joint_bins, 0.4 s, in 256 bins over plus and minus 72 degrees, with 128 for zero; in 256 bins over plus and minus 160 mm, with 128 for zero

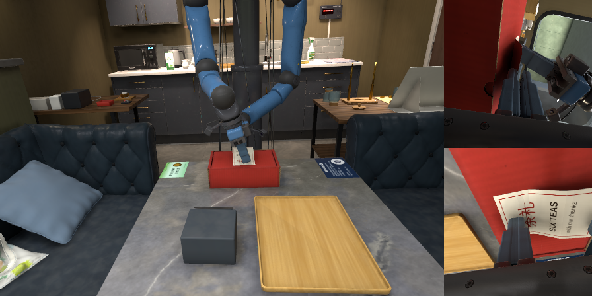R joints -19 32 55 17 -84 -78, 586 25 841, -3 31 -95, -100 -9 0, 0. L joints -49 -5 75 -94 -52 19, 493 10 848, 99 7 -15, 15 1 99, 6. Torso joints 726. Base. Camera 1439 74 1226, -92 -14 -37, -13 99 -5

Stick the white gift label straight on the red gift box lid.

128 128 128 128 128 128 0 128 128 128 128 128 128 39 128 128 128 128
